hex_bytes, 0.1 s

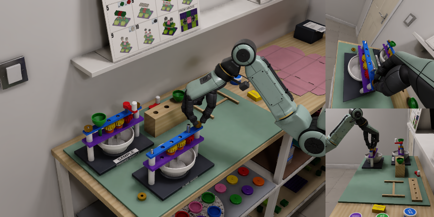R 138 818 1120, 1 100 1, -100 1 -4, 7, tips 19 43 149, 31 69 150, 8 69 150, -13 48 80. Base. Camera 1000, 1 57 82, 100 -3 0

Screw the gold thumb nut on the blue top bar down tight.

7F67F88038118055C1F04800800800800800800800800800800800800800800800
